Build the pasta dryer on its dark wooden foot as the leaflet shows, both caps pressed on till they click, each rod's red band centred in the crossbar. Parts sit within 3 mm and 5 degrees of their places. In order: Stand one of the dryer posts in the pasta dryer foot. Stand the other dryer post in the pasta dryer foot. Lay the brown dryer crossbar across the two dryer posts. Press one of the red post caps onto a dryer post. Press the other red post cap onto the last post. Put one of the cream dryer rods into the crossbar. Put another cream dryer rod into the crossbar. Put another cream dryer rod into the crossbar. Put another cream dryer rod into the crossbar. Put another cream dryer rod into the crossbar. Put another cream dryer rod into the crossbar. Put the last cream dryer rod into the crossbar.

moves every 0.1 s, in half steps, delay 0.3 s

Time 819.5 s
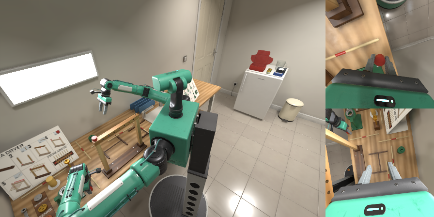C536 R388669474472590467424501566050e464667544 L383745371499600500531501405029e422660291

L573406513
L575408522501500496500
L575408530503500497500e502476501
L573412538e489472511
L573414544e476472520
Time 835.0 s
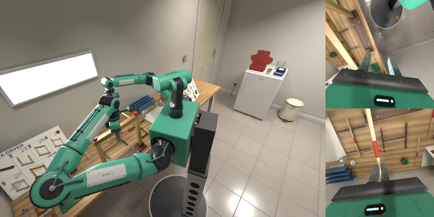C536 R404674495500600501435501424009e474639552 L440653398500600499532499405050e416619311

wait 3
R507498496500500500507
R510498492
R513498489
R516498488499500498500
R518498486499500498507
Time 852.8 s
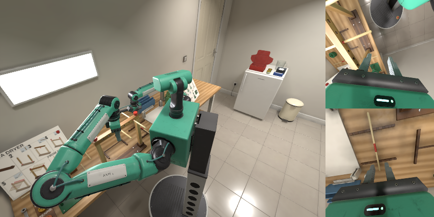C536 R440719519500600500434500425029e514659575 L440653398500600499532499405050e416619311

R500556508
R499536502
R500516500
R502506499
R502500499
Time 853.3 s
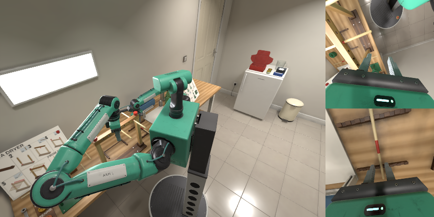C536 R440742525500600500434500425029e515668575 L440653398500600499532499405050e416619311

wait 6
R501498498
hold
hold
hold
R501510498e494498498
R499520496
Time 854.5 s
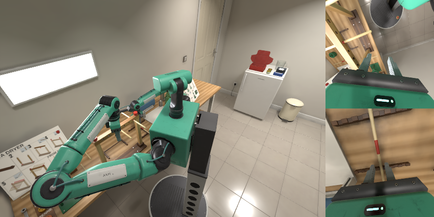C536 R440744525500600500434500425029e515668574 L440653398500600499532499405050e416619311

R499528496
R501530498
R500526500
R502522501
R502512499
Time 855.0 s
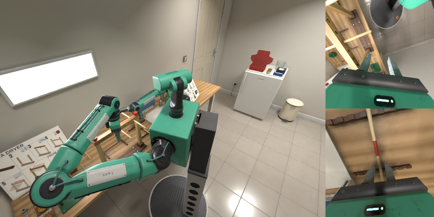C536 R439749524500600500434500425029e514670574 L440653398500600499532499405050e416619311

hold
hold
R502498501499500502471
hold
R502498499500500500500
hold
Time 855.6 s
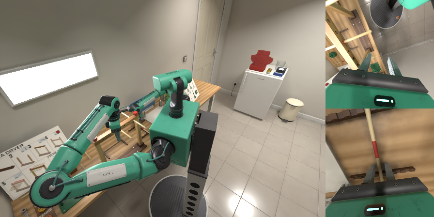C536 R439752524500600500434500425029e514671573 L440653398500600499532499405050e416619311

hold
hold
R501480498
R497462497
R483442495
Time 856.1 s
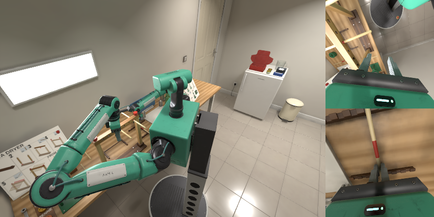C536 R439752524500600500434500425009e514671573 L440653398500600499532499405050e416619311

R466430489502500501500
R443424481e442472484
R431428473504500501500
R423426469
R426428468502500501500
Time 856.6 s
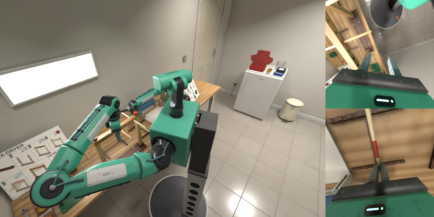C536 R434740523499600500434500425009e512668573 L440653398500600499532499405050e416619311

R428424466502500501500
R435426464
R436420462e431464463
R438418461e436458460
R445416458
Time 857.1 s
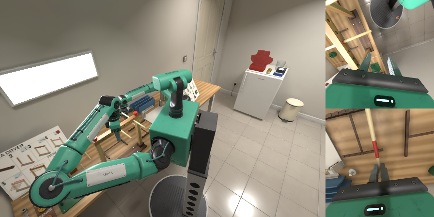C536 R415721515499600502434501425009e493661567 L440653398500600499532499405050e416619311

R452414456
R457412453
R464408451
R474410450498500501500e460456458
R483410446e465456460
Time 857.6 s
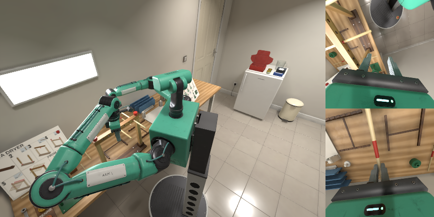C536 R399700504499600502434501424009e478651557 L440653398500600499532499405050e416619311

R497422449498500499500e474462466
R510440455498500499500e482472474
R517462467e490482485
R519478476e496492493
R514490487498500499500e499498498
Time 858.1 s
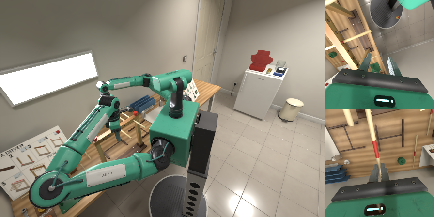C536 R395677490499600501435500424009e468639546 L440653398500600499532499405050e416619311

R507496496
hold
hold
hold
hold
hold
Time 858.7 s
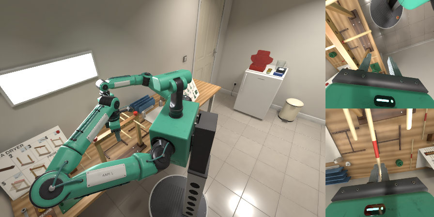C536 R397674487500600500435500424009e467637545 L440653398500600499532499405050e416619311

hold
hold
R504498501
hold
R504498501
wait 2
R509500496500500500507
R517500490
R520498489
R518498488
R520498487500500500507
R523498483
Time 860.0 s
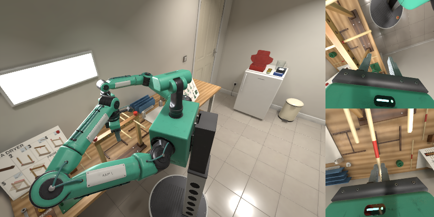C536 R399675486500600500435500424009e468637546 L440653398500600499532499405050e416619311

R524498480
R527498478
R531498475
R539498471e502494501
R544498466
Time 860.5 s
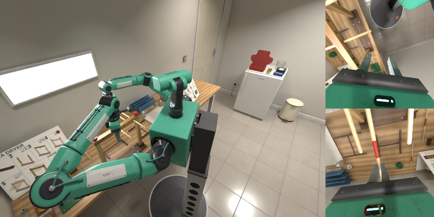C536 R404675481499600500435500424009e468637546 L440653398500600499532499405050e416619311

R548498461
R550498460
R550498460
R550500460
R548500459e494494492
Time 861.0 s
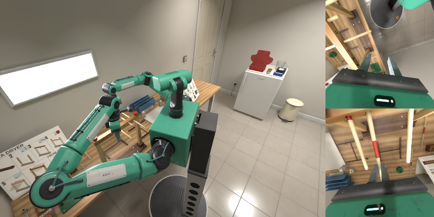C536 R414675473499600500434500424009e469636546 L440653398500600499532499405050e416619311

R545498462e494488490
R539498469
R531498477
R523498483
R513498491498500499500
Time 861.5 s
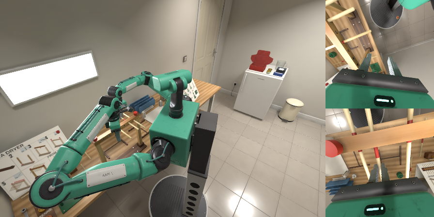C536 R426675463499600500435500424009e467634544 L440653398500600499532499405050e416619311

R507498496
hold
hold
hold
R504498501500500500513
hold
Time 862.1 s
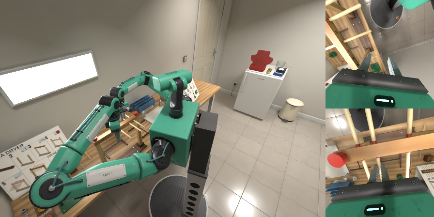C536 R429675459500600500435499424009e467634543 L440653398500600499532499405050e416619311

hold
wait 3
R502482501
R505466505
R514462531
R525472561
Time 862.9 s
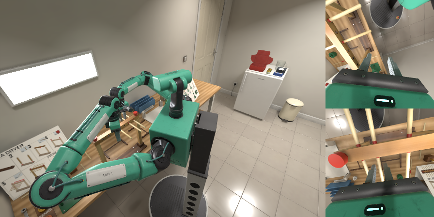C536 R429674459500600500435500424022e467634543 L440653398500600499532499405050e416619311

R535486586e564506563
R538502597e575514568
R539512602
R537520601
R533526600
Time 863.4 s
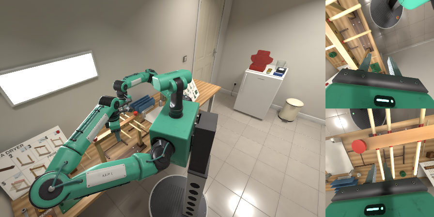C536 R434668473499600500435499424022e475632551 L440653398500600500532499405050e416619311

R532532598
R530536597e589534547
R527540592e583532537
R523546583502500499500e577530531
R516550573
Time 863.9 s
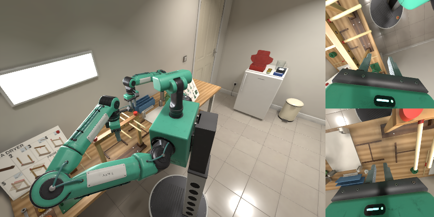C536 R443675499499600499435499424022e498641568 L440653398500600499532499405050e416619311

R507542552
R502532532
R501516513
R501504502500500500500
hold
